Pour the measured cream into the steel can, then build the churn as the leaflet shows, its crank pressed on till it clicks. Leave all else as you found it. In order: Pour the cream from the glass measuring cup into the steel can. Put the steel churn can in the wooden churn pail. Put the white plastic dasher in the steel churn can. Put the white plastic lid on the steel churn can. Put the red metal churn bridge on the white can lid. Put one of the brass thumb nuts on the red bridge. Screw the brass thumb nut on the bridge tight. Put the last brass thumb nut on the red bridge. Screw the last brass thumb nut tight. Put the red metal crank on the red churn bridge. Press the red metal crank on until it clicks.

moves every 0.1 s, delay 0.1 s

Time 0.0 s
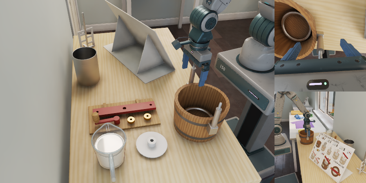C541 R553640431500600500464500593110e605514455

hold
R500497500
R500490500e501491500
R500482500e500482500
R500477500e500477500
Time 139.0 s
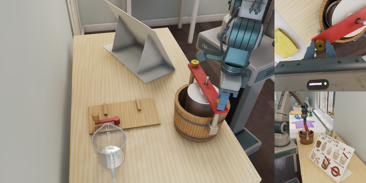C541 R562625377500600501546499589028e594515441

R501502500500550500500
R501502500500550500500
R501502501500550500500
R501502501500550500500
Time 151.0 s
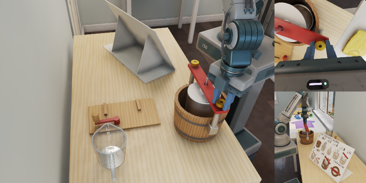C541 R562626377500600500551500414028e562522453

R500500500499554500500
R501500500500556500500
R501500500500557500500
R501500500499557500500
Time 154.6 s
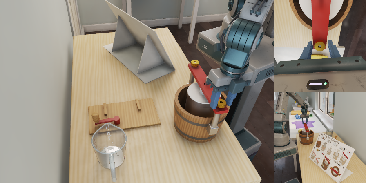C541 R562626377500600500592500539042e601516438

R500500500500444500500
R500499500500444500500
R500500500500443500500
R499500500500443500500
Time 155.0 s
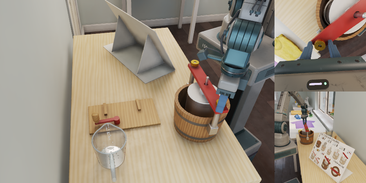C541 R563626377500600500523500597042e594515441

R499500500500444500500
R500499500501444500500
R500500500501444500500
R500500500500444500500
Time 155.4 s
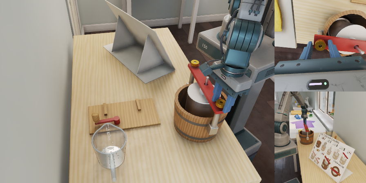C541 R562626377500600500444500583042e588515444

R500500500500443500500
R500499501500443500500
R500500500500444500500
R500500500500444500500
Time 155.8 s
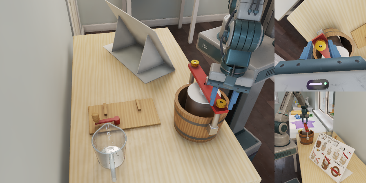C541 R562626377500600500403500524042e583515446

R500500500501444500500
R500500500501444500500
R500500500500443500500
R499500500500443500500
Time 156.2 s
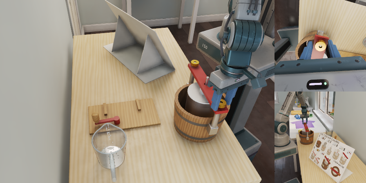C541 R563626377500600500423500436042e575517449

R500500501500444500500
R500500500500444500500
R500500500500444500500
R499500500500444500500
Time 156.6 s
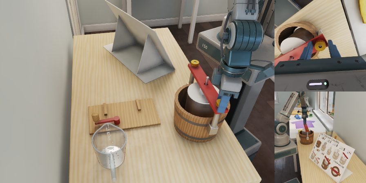C541 R562626377500600500485500401042e569519451

R500500500500444500500
R500499500500447500500
R500500500500466500500
hold
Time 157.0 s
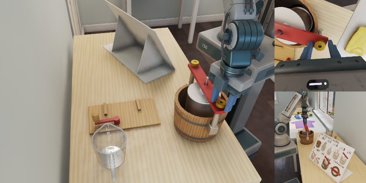C541 R562626377500600500561500421042e561523454

hold
hold
R500500501500500500460
R500500501500500500460
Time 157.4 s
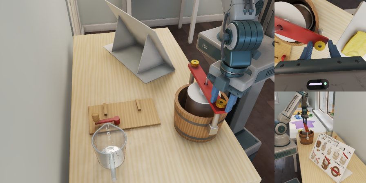C541 R562626377501600500562500422042e561523454

R500500500500500500470
hold
R500500500500504500500
R500500500500523500500
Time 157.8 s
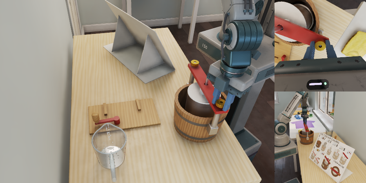C541 R562626377500600500561500421029e561523453

R500500500499544500500
R500500500500555500500
R500500500500556500500
R500500500500556500500
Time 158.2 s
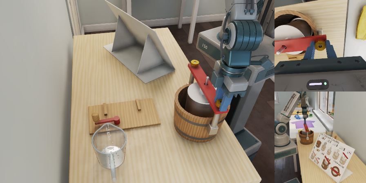C541 R562626377501600500503500400029e566520452

R500500500500557500500
R500500500500557500500
R501500500500556500500
R501500500500556500500
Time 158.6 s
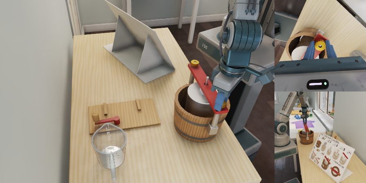C541 R562626377500600500428500431028e573517449

R500500500500556500500
R500500500500557500500
R500500500500557500500
R500500500500556500500
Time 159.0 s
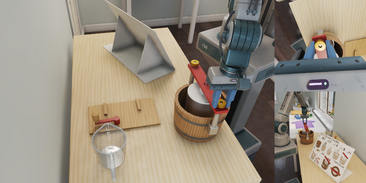C541 R562626377500600500401500517028e582516446

R500500500500556500500
R500500500500557500500
R500500500500557500500
R500500500500556500500
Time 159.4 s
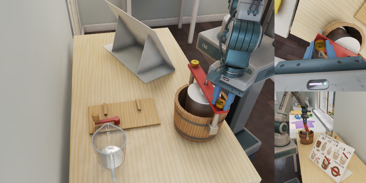C541 R562626377500600500438500579028e586515444

R500500500500556500500
R501500500500557500500
R501500500500557500500
R501500500500556500500
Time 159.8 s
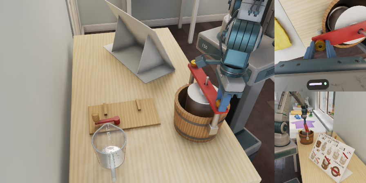C541 R562626377500600500517500599028e592515441

R500501501500556500500
R500501501500556500500
R501501501500557500500
R501501501500557500500
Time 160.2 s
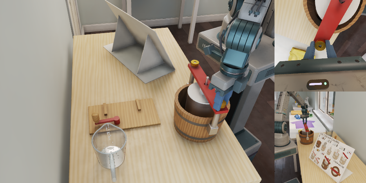C541 R562626377500600500584500554028e598516439

R501501501500556500500
R501501501501556500500
R501501501501553500513
R501501501500534500500
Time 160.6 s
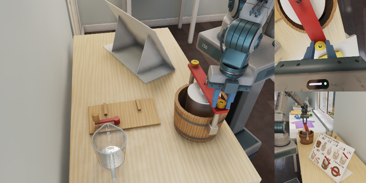C541 R562626377500600500594500466040e606518435

hold
hold
R499500500500496500500
R500500500500477500500
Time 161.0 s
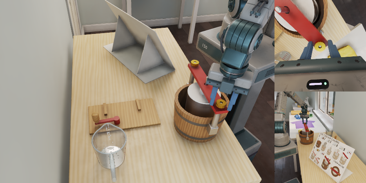C541 R562626377500600500591500458041e607518434

R500499500500456500500
R499499501500445500500
R499500500500443500500
R500500500500443500500
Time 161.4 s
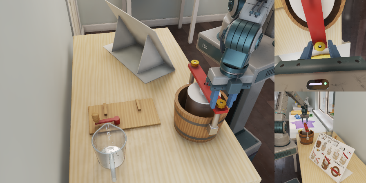C541 R562626377500600500598500518041e603517437

R500499500500444500500
R500499500500444500500
R500500500500444500500
R500500500500443500500
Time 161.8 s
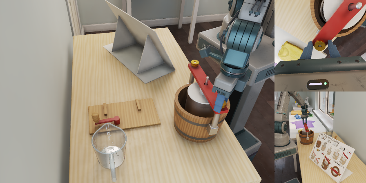C541 R562626377500600500543500590041e595515440

R500500500500443500500
R500500500500444500500
R500500500500444500500
R500500500500444500500
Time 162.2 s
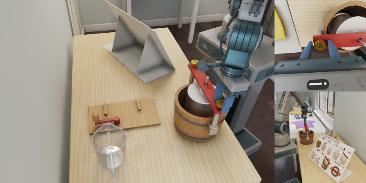C541 R562626377500600500462500593041e589515443

R500500500500444500500
R500500500500443500500
R500500500501443500500
R499499501501444500500
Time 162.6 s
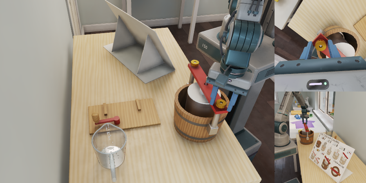C541 R563626377500600500406500534041e583516445

R499499500500444500500
R500500500500444500500
R500501500500444500500
R500500500500443500500
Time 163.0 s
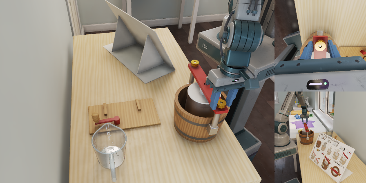C541 R562626377500600500411500454041e576517448

R500499500500443500500
R500500501500444500500
R500500500500444500500
R500500500500444500500
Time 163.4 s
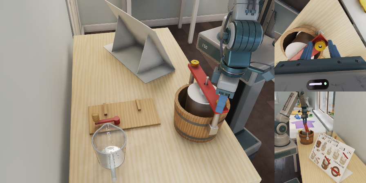C541 R562626377500600500475500403041e569519451

R500500500500444501500
R500500500500443501500
R500500500500447500500
R499500500500467500500
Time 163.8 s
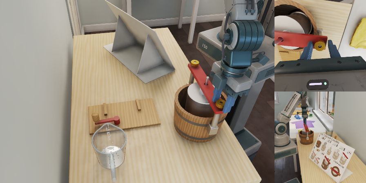C541 R563626377500600500554500416041e562522453

R499500501500488500500
hold
hold
R500500500500500500460
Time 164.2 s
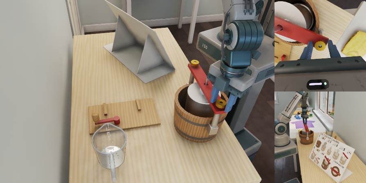C541 R562626377500600500562500422041e561523454

R500500500500500500460
R500500500500500500470
hold
R500500500500504500500
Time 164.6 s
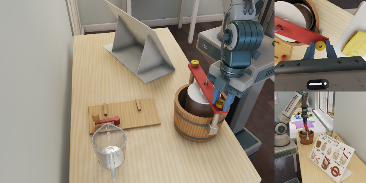C541 R562626377500600500563500422029e561523454

R500500500500523500500
R500500500500542500500
R501500500500552500500
R501500500500554500500
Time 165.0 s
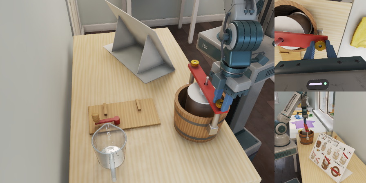C541 R562626377500600500526500403029e564521453

R501500500499554500500
R501500500499554500500
R501500500499554500500
R500500500499554500500
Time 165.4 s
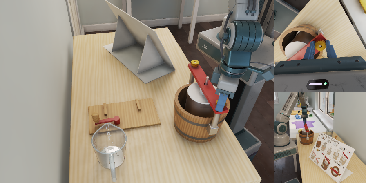C541 R562626377500600500440500420029e573518449

R500500500499554500500
R500500500499554500500
R501500500500554500500
R501500500500554500500
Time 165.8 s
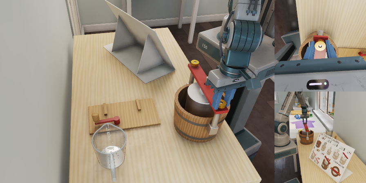C541 R562626377500600500401500487029e579516447

R501500500500554500500
R500500500500555500500
R500500500500555500500
R500500500499554500500
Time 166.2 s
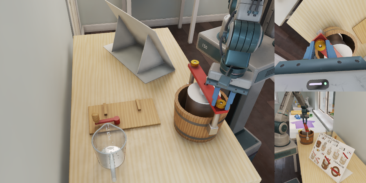C541 R562626377500600500422500563029e585515444

R500500500499554500500
R501500500500554500500
R501500500500554500500
R501501500500554500500
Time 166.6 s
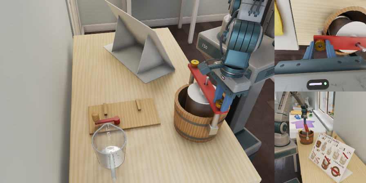C541 R562626377500600500490500600029e591515442

R501501500500554500500
R500501500500554500500
R500501501499554500500
R501501501499551500513
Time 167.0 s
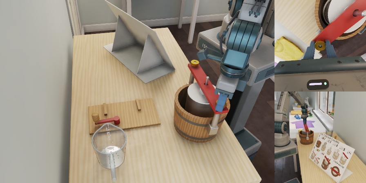C541 R562626377500600500564500576029e597516439

R501501501500532500500
R501501501500512500500
R499500500
R499500500500496500500
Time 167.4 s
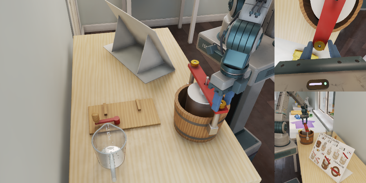C541 R563627377500600500584500555042e599516438

R500500500500477500500
R500500500500458500500
R499500500500448500500
R500500500500446501500
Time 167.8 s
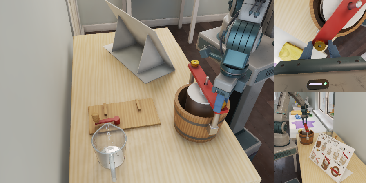C541 R562627377500600500546500589042e595516440

R500500500500446501500
R500500500500446500500
R499500500500446500500
R499500500500450500500
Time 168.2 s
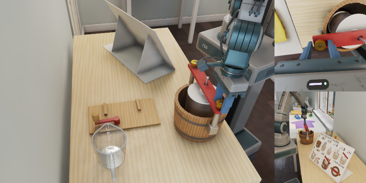C541 R562627377500600500468500595042e590515443

R500500500500468500500
R500500500
hold
hold
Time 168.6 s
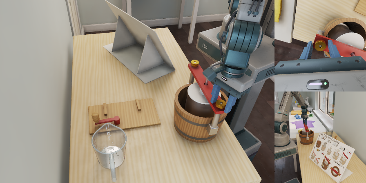C541 R562627377500600500443500582042e587515444

R500500500500500500460
R500500500500500500460
R500500500500500500470
hold
